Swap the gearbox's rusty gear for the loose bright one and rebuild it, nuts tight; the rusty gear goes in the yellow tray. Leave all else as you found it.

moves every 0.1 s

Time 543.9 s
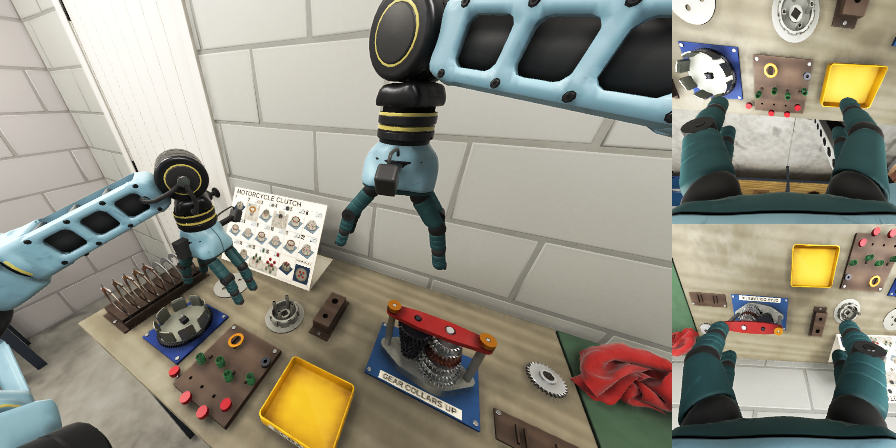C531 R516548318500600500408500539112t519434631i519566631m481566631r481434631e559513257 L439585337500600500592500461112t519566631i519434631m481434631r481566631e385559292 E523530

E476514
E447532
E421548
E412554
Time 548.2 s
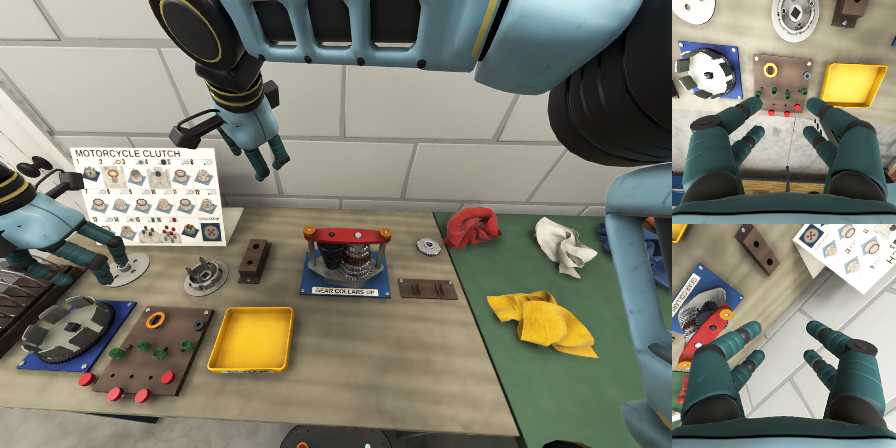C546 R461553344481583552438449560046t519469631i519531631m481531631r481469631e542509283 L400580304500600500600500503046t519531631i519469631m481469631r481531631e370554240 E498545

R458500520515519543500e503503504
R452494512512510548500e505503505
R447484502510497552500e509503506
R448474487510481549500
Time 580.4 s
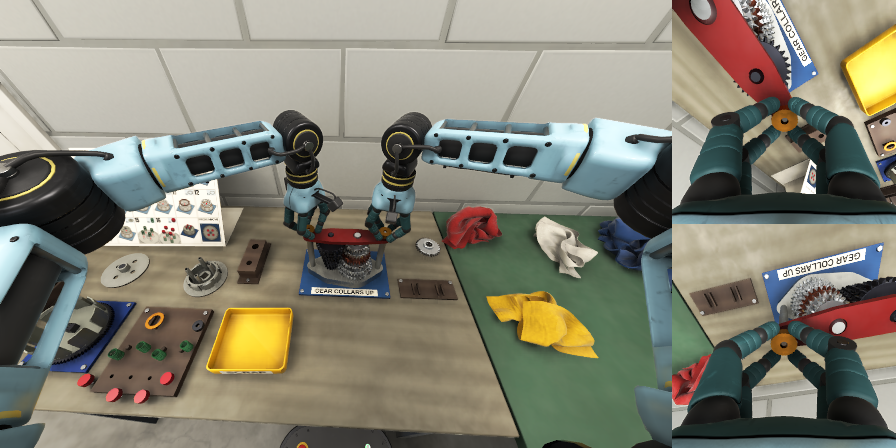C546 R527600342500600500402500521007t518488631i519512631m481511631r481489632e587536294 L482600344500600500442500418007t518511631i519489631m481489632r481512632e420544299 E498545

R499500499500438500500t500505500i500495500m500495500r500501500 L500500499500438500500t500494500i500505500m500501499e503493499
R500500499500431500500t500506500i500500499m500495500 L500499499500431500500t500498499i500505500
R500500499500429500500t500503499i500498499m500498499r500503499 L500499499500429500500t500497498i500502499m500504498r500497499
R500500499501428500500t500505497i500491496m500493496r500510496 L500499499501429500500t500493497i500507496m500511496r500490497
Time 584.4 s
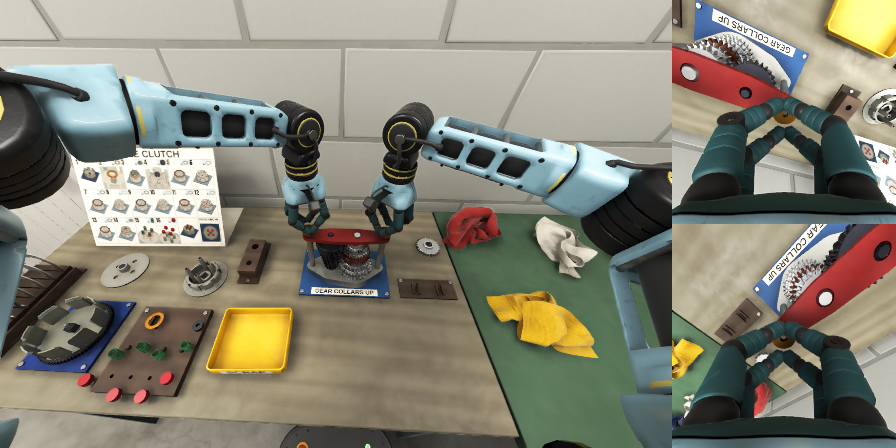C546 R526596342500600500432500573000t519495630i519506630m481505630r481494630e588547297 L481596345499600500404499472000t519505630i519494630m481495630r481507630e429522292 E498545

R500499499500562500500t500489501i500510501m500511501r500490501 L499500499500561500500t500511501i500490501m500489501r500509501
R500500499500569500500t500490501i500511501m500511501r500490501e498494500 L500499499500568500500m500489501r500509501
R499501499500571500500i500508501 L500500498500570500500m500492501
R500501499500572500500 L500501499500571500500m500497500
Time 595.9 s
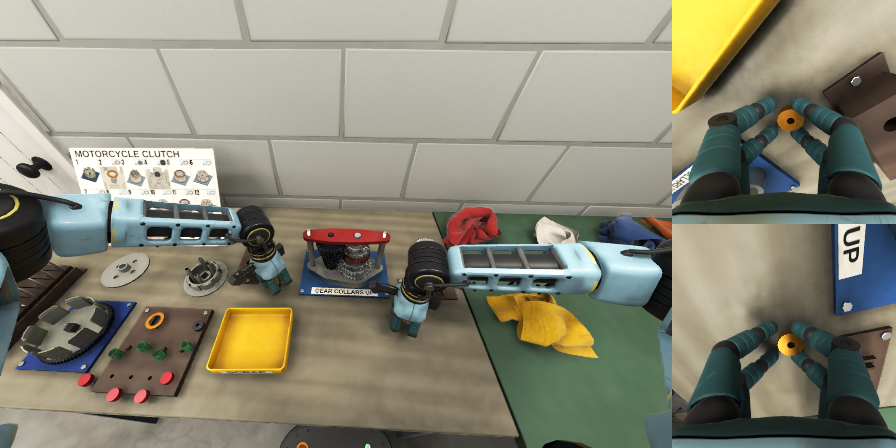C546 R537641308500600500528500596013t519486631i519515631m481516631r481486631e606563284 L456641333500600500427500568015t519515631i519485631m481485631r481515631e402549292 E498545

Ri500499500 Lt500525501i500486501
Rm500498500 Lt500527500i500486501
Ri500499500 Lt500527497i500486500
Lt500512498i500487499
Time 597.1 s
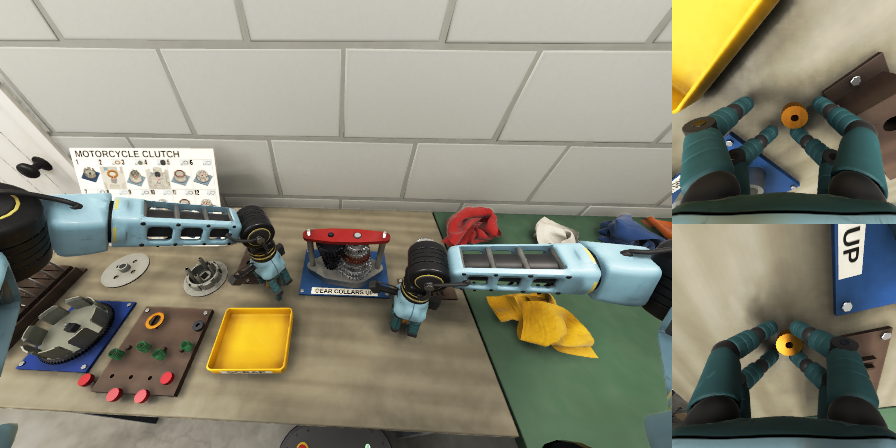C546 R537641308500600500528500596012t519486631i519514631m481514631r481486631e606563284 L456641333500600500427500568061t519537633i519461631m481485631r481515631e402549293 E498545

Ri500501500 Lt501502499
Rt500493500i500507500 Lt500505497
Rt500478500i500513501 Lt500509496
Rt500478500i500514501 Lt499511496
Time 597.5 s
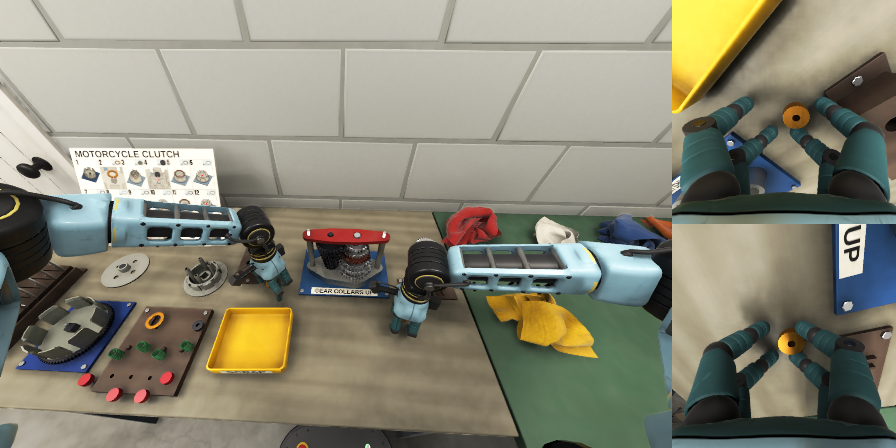C546 R537641308500600500528500596033t519473632i519522632m481513631r481486631e606563284 L456641333500600500427500568063t519540630i519461631m481485631r481515631e402549293 E498545

Rt500482500i500515501m500501500 Lt499512498
Rt500491499i500515500 Lt499511500
Ri500514499 Lt499509503
Ri500513498 Lt499504504
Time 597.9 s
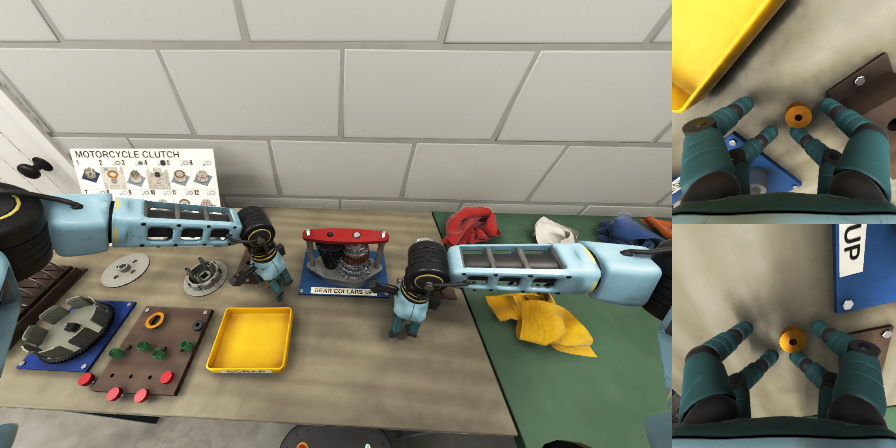C546 R537641308500600500528500596062t519460631i519538632m481514631r481486631e605563284 L456641333500600501427499568068t518545631i519461631m481485631r481515631e402549293 E498545

Ri500506499 Lt500500505
Ri500501499 Lt501497503
Ri500498500 Lt502496501
Lt502497500
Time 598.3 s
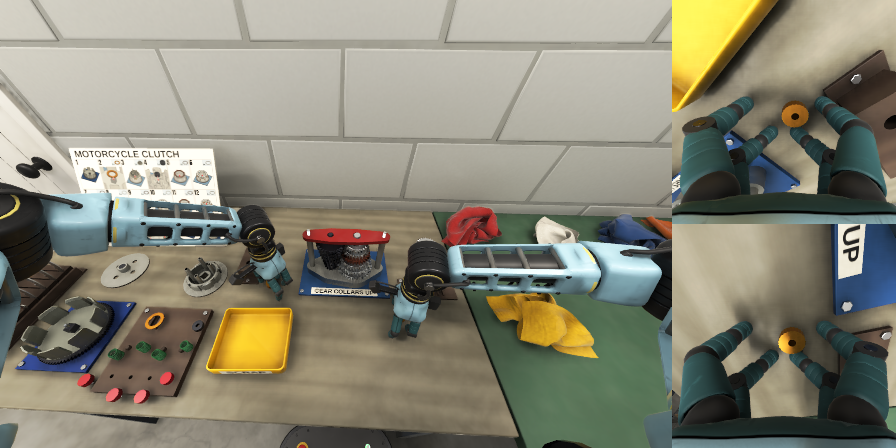C546 R537641308500600500528500596066t519460631i519541631m481514631r481486631e606563283 L456641333500600500427500568063t518540635i519461631m481485631r481515631e402549292 E498545

Lt502498501
Ri500499500 L499500498t501498501
Lt501498501
Lt501498501
R499495499t500502500i500498500m500524500r500476500 L499497498t499508496i500505500m500480500r500520500
R499487499 L499488498
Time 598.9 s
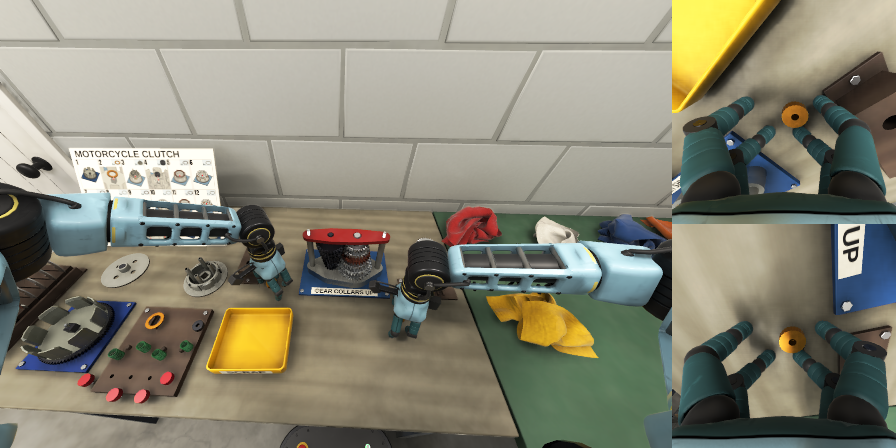C546 R537641308500600500528500596063t519461631i519540631m481524632r481476632e606563283 L456640333500600500427500568062t519540634i519462631m481477632r481523632e402548292 E498545

R499476499500502500500i500498500 L500474499t500506496
R500468499500506500500 L502458500500502500500t500495498
R500466499500512500500 L505447500500505500500t500500499m500498500r500501500
R500471499500517500500 L510441501500510500500t500494500i500513498m500512498r500487498
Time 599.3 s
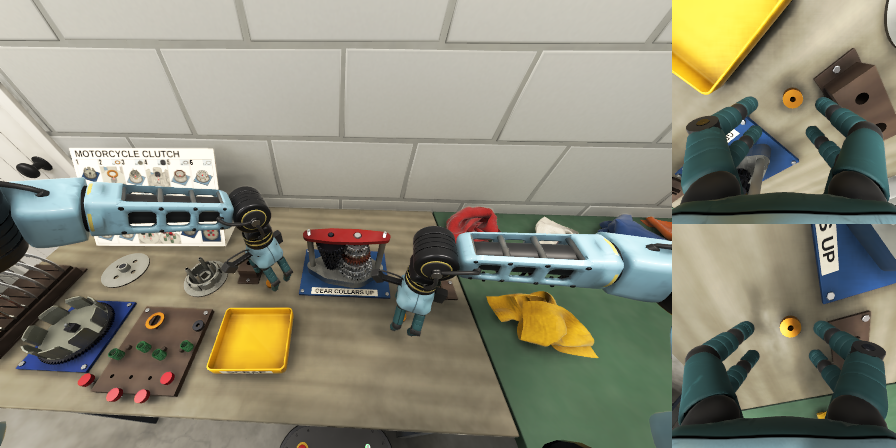C546 R537631308500600500536500593061t519461631i519539631m481538631r481462631e607560282 L457627333500600501429500570060t518541631i519465631m481466631r481534631e400544290 E498545

R500476499500520500500 L515439502499515500500i500501500m500499500r500501500
R500480499500522500500 L519439504499519500500t500495500i500498500r500503500
R500482499500522500500 L522441505499521500500t500496500e516478502
R500483499500523500500 L525444505500522500500
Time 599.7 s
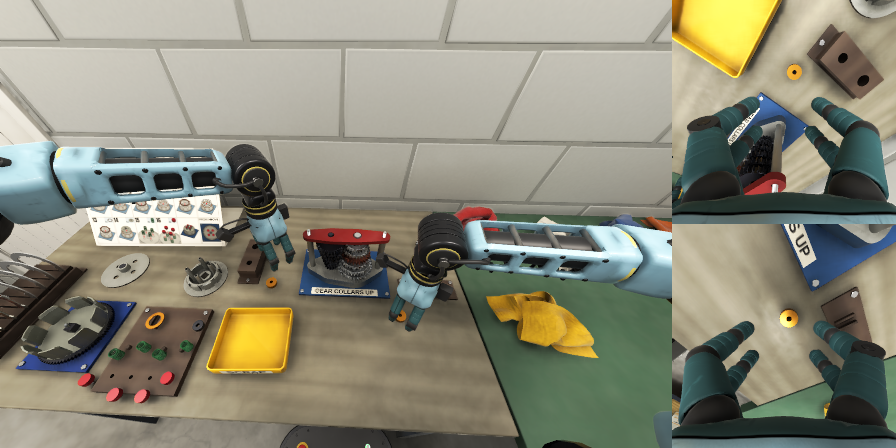C546 R537624308499600500558500581061t519461631i519539631m481538631r481462631e608558281 L463607335500600500445500584053t519536631i519466631m481466631r481534631e402537289 E498545

R500483499500523500500 L530451506500523500500
R500483499500523500500 L537462507500523500500
R500483499500522500500 L545475509500522500500
R500483499500522500500 L553487511500522500500
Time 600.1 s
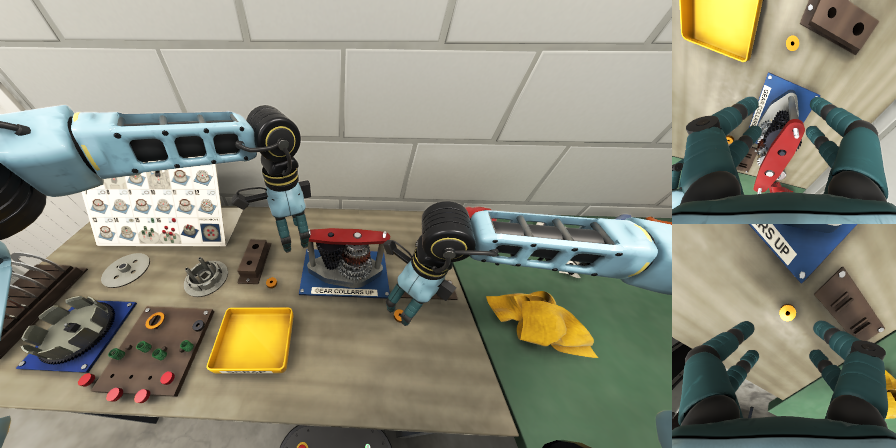C546 R537618308499600500577500563061t519461631i519539631m481538631r481462631e608556281 L476595337500600500469500595053t519535631i519466631m481466631r481534631e412532292 E498545

R500483499499522500500 L558495512500522500500
R500483499500523500500e499492500 L561500512500522500500
R500483499500523500500e498489500 L559505512501521499500
R500483499500523500500e498490500 L553514511501520499500
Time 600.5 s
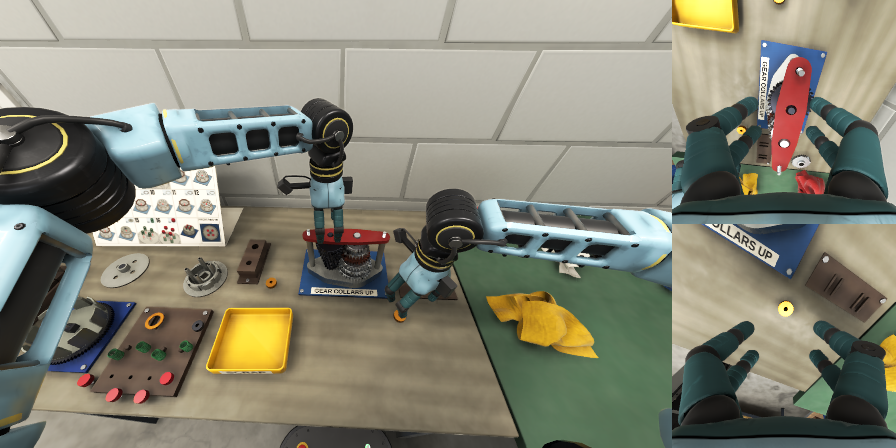C546 R537613308499600500591500541061t519461631i519539631m481538631r481462631e608554280 L495595341499600499494501600053t519535631i519466631m481466631r481534631e430534298 E498545

R499483499499522500500e499492500 L541521508501516499500
R499482499500522500500e499494500 L525524505
R498483499500522500500 L511522502501504499500
R498483499500521500500 L502514500
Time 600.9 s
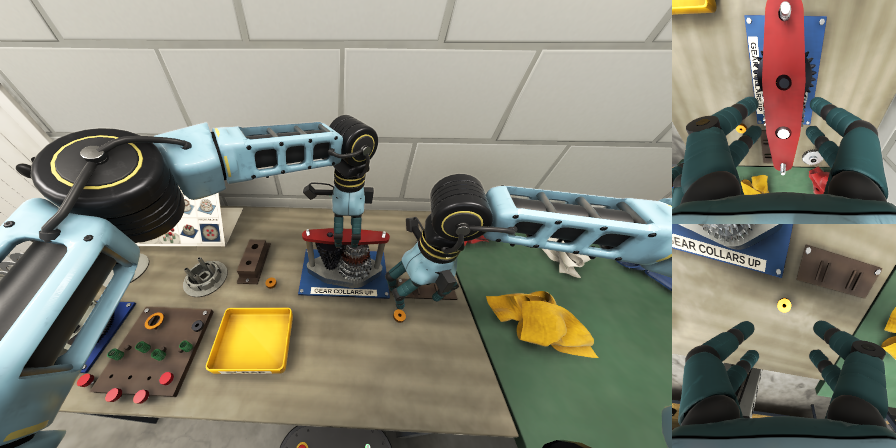C546 R537607308499600500599501516061t519461631i519539631m481538631r481462631e608551280 L504602343499600499505501600053t519535631i519466631m481466631r481534631e441540300 E498545

R498487499500517500500
R499491499500511500500
hold
hold
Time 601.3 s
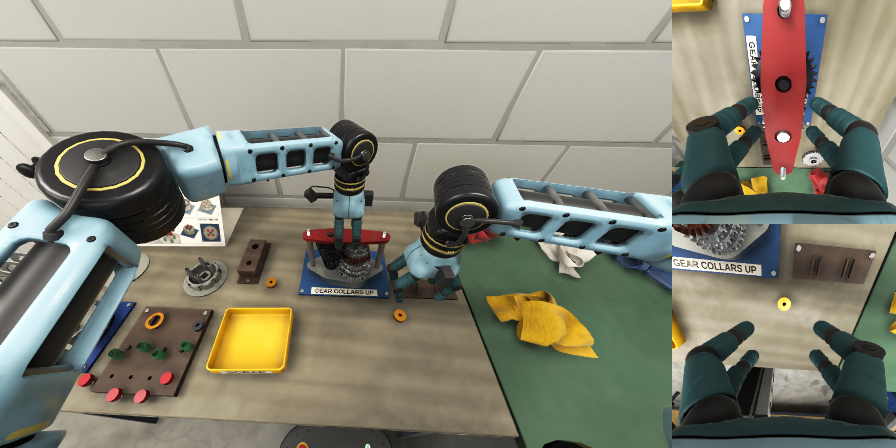C546 R537604308499600500600501503061t519461631i519539631m481538631r481462631e608550280 L504603343500600500505500600053t519535631i519466631m481466631r481534631e441540300 E498545

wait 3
R499500498
hold
L498499499
hold
hold
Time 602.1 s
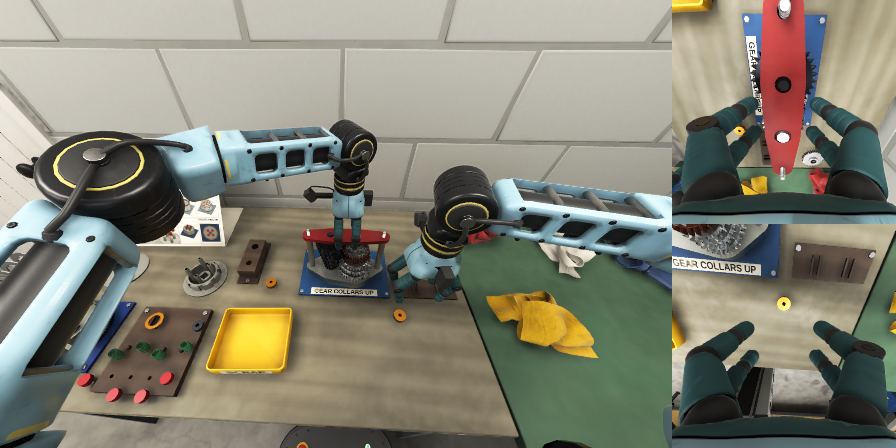C546 R537605308499600500600501503061t519461631i519539631m481538631r481462631e608550280 L504603343500600500505500600053t519535631i519466631m481466631r481534631e441540300 E498545

hold
Rt500499500i500501500m500501500r500499500 Lt500495500i500505500m500505500r500495500
R499499499500500499500 L499500499
Lt500495500i500505500m500505500r500495500
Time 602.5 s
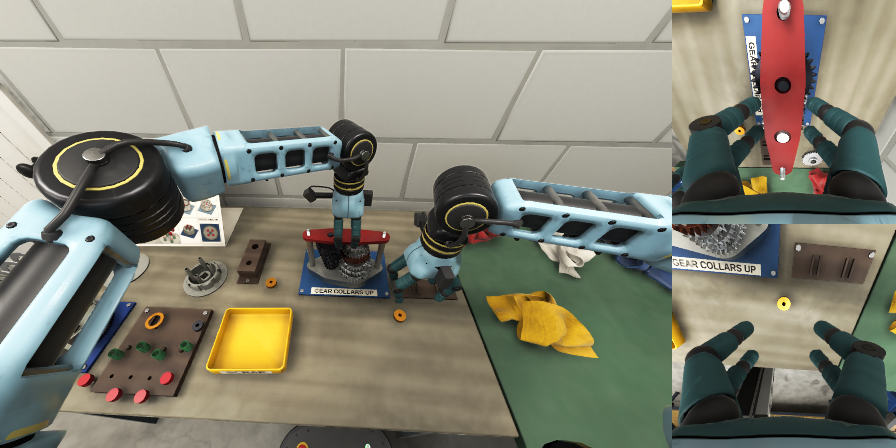C546 R537604308500600500600500503062t519461631i519539631m481539631r481461631e608550280 L504603343500600500505500600046t519531631i519469631m481469631r481531631e441540300 E498545

Lt500494500i500505500m500505500r500495500
Lt500494500i500505500m500505500r500495500
Lt500494500i500505500m500505500r500495500
L499500498t500497499i500504499m500504499r500496499
Lt500491497i500514496m500514496r500487496
Lt500485495i500523493m500524493r500478493
Lt500482494i500526491m500526491r500475491
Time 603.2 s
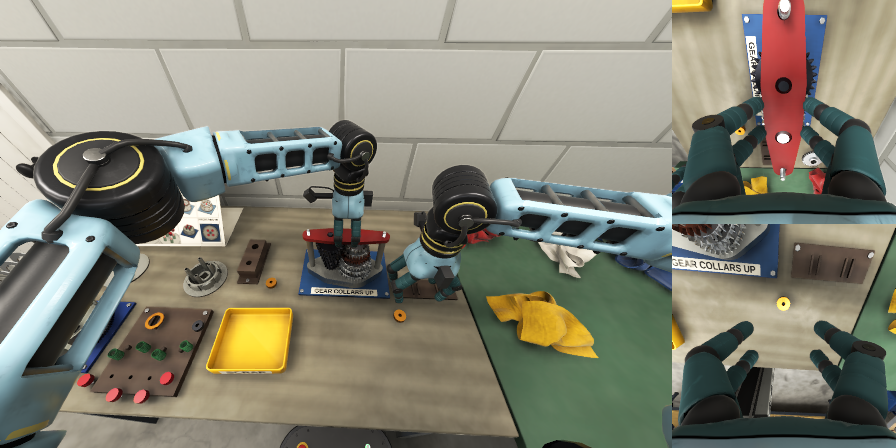C546 R537604308500600500600500503062t519461631i519539631m481539631r481461631e608550280 L504603343500600500505500600038t519526631i519472631m481472631r481527631e441540300 E498545

Li500525492
L498498499
L498492499t500484495r500476492
L499484499
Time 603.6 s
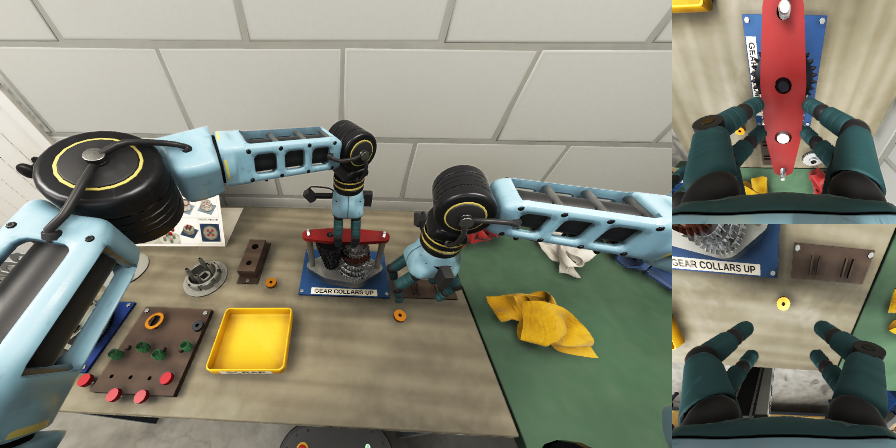C546 R537604308500600500600500503062t519461631i519539631m481539631r481461631e608550280 L504603343500600500505500600037t519526631i519472631m481472631r481526631e440540300 E498545

L499476498
L498472495501499500500
L495475481501495500500
L491482466500489500500
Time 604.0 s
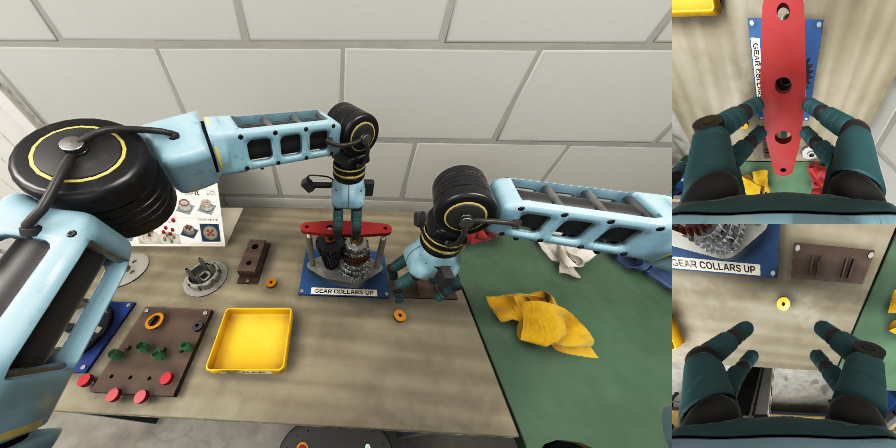C546 R537604308500600500600500503062t519461631i519539631m481539631r481461631e608550280 L503595342500600500503500600037t519526631i519472631m481472631r481526631e439536299 E498545

L488494450500484500500
R498498499 L486505441499480500500e468482490
R498490499 L486518439499478500500
R498481501500502500500 L486528440499478500500
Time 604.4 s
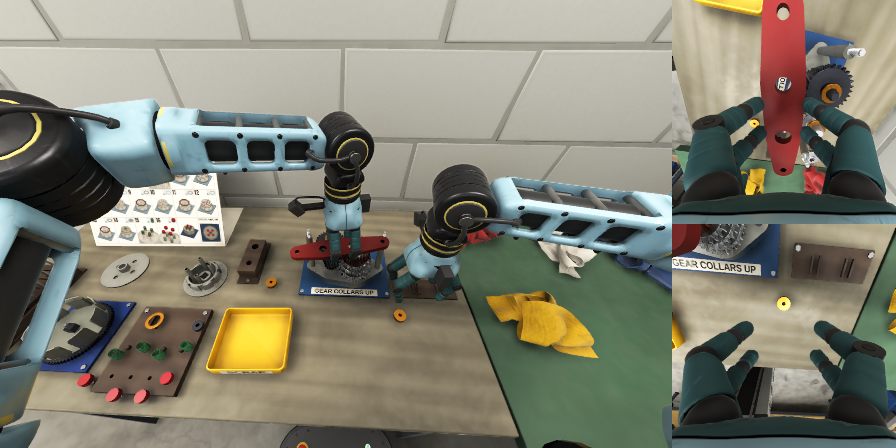C546 R537604308500600500600500503062t519461631i519539631m481539631r481461631e608550280 L500595325500600501483499599037t519526631i519472631m481472631r481526631e429530296 E498545

R495476505500508500500 L487536444499478500500
R491478510500515500500 L487540446499478500500
R487484514500520500500 L487543447499477500500
R486490516500523500500 L487544448499478500500
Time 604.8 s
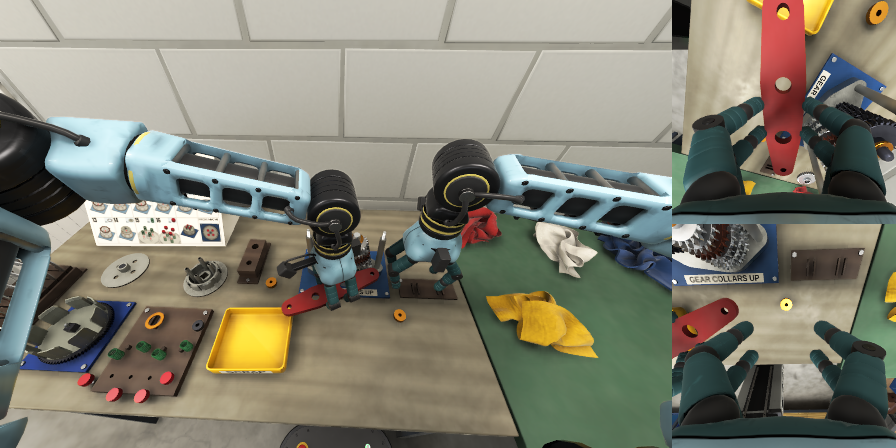C546 R535597311500600500599500490062t519461631i519539631m481539631r481461631e605547283 L495608307500600501459499591037t519526631i519472631m481472631r481526631e424529295 E498545

R486494516500524500500 L488544450499479500500
R486496516500524500500 L489543453499480500500
R486497516500524500500e485493512 L491541462499484500500
R486498516500524500500 L493539472499488499500
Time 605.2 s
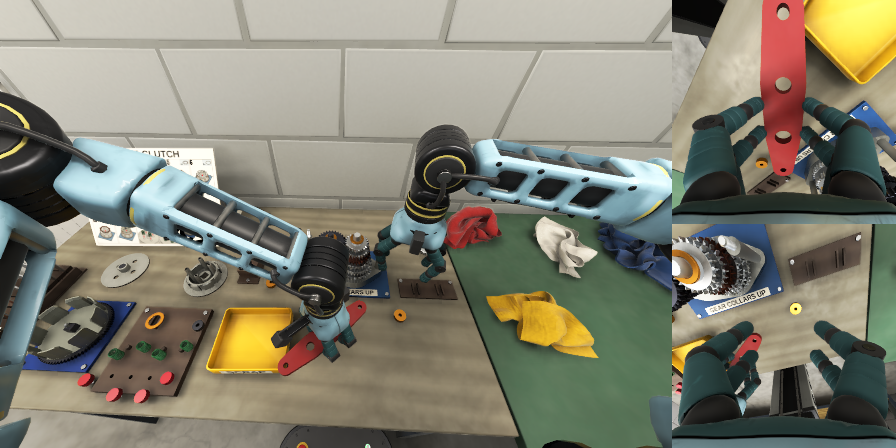C546 R530595317500600499593500463062t519461631i519539631m481539631r481461631e600545287 L492623292500600501439499579037t519526631i519472631m481472631r481526631e426530296 E498545

R486498516501524500500 L495535482499493499500e512512507
R486498516501523500500 L497530489500496500500e513511507
R486498516501523500500 L498526494500498500500e512511506
R486498516500523500500 L499523497e510512505
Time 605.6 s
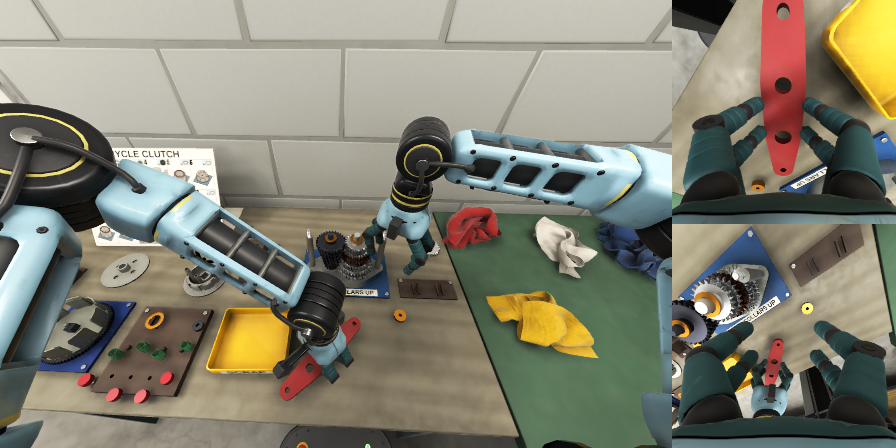C546 R526595322500600500579500439062t519461631i519539631m481539631r481461631e595543291 L491635288500600500433500575037t519526631i519472631m481472631r481526631e431534298 E498545

R486499516500524500500 L499521498e507513505
R486499516501524500500 L499518499e507511504
R486499516501524500500 L499512499
R486499516501524500500
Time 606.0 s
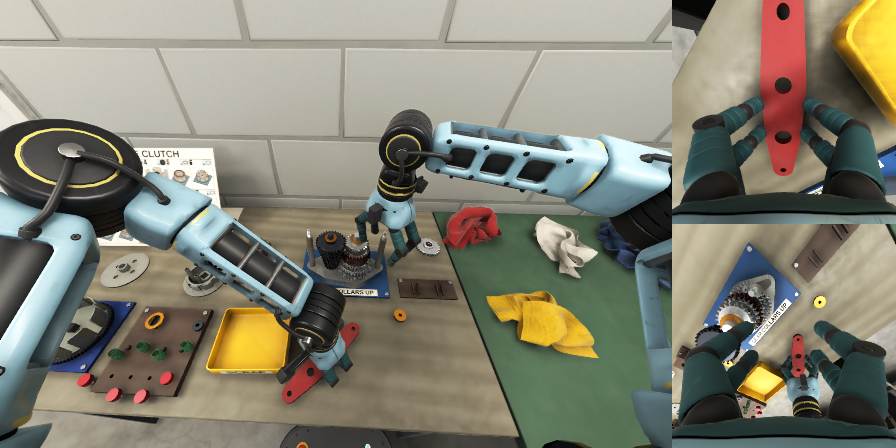C546 R522594328500600500559500420062t519461631i519539631m481539631r481461631e590542294 L491641287500600500433500574037t519526631i519472631m481472631r481526631e433537299 E498545

R486499516500524500500 L500501499
R486500516500524500500
R486500516500523500500
R486500516501523500500
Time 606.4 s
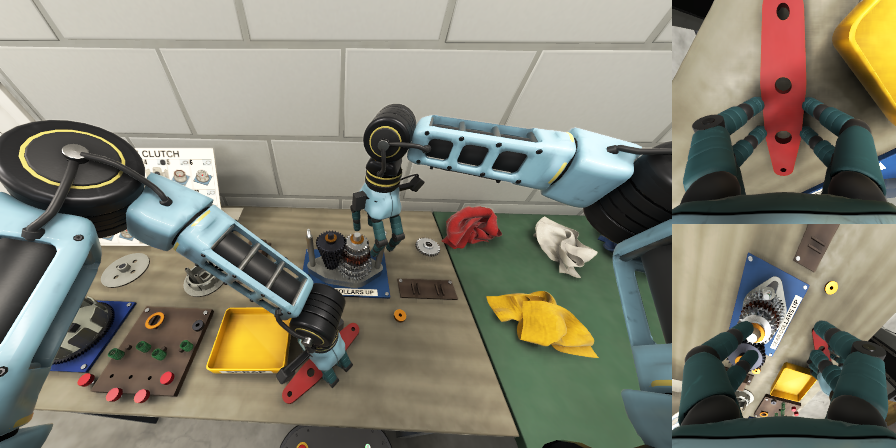C546 R517594334500600499535499406062t519461631i519539631m481539631r481461631e584542298 L491641287500600500433500574037t519526631i519472631m481473631r481526631e433537300 E498545

R486499516501524500500
R486501517501524500500
R487506516501523500500
R488514515501521500500
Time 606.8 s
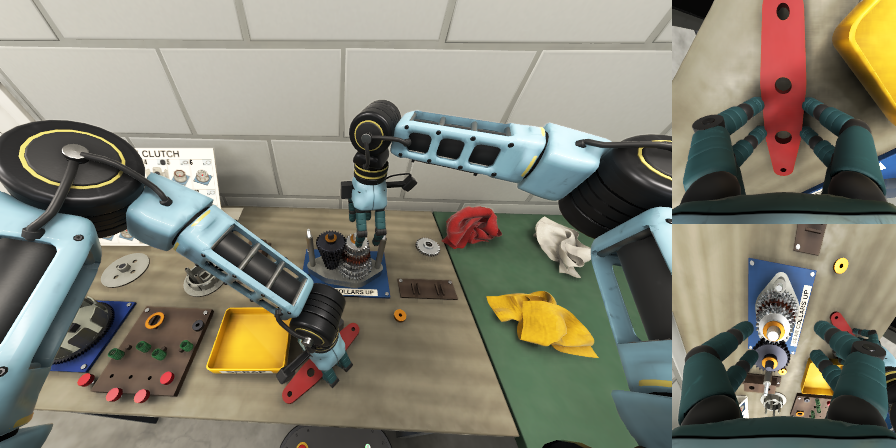C546 R513595340500600499508499400062t519461631i519539631m481539631r481461631e578541300 L491641287500600500433500574037t519526631i519472631m481473631r481526631e433537300 E498545

R491525510501515500500
R495535505
R498536501
R500532499
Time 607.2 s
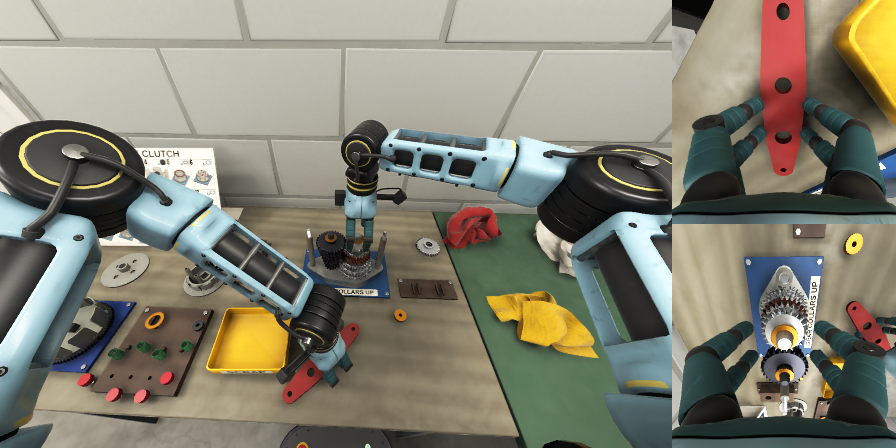C546 R510605343500600500495500400062t519461631i519539631m481539631r481461631e575545302 L491641287500600500433500574037t519526631i519472631m481473631r481526631e433537300 E498545

R500520498
hold
R500503499
hold
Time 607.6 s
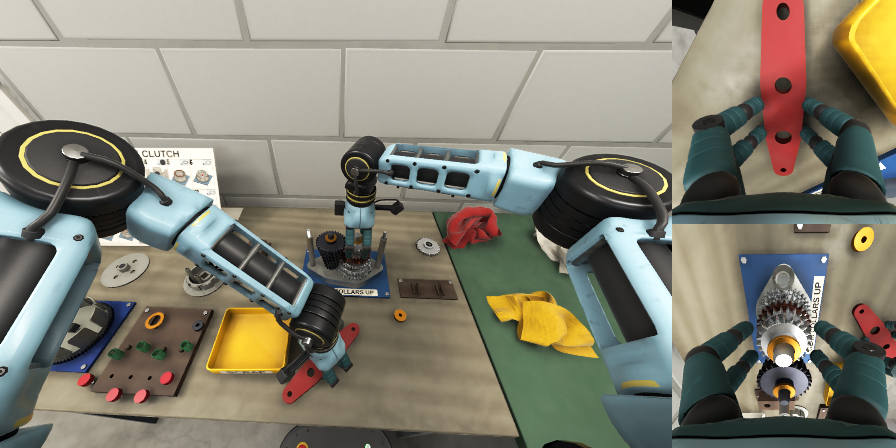C546 R510610343500600500495500400062t519461631i519539631m481539631r481461631e575548302 L491641287500600500433500574037t519526631i519472631m481473631r481526631e433537300 E498545

hold
hold
Rt500505500i500495500m500495500r500505500 Lt500492498i500513497m500513497r500488497
R501499499 Lt500501500i500501500m500501500r500501500
Rt500505500i500495500m500495500r500505500 Lt500502500i500498500m500498500r500502500
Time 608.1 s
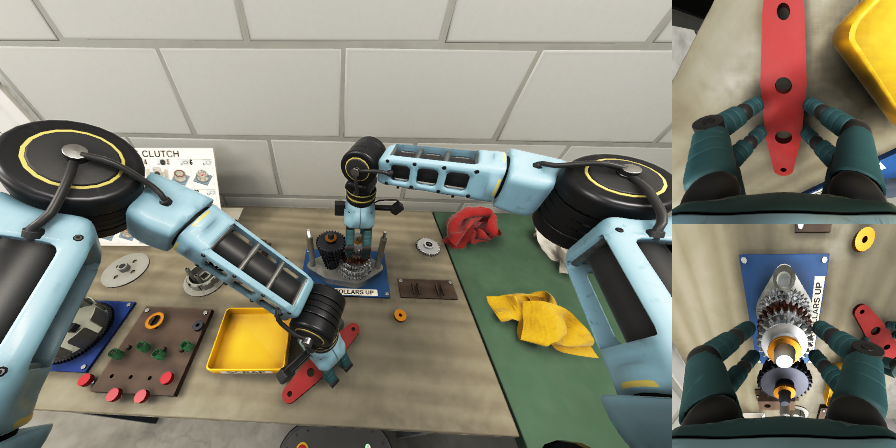C546 R510610343500600500495500400056t519464631i519536631m481536631r481464631e575548302 L491641287500600500433500574039t519527631i519472631m481472631r481527631e433537300 E498545

Rt500505500i500495500m500495500r500505500 Lt500504500i500496500m500496500r500504500
Rt500505500i500495500m500495500r500505500 Lt500510500i500489500m500489500r500510500
Rt500505500i500495500m500495500r500505500 Lt500522500i500478500m500477500r500521500
Rt500500501i500501500m500500499r500505500 Lt500523499i500476499m500476499r500523499
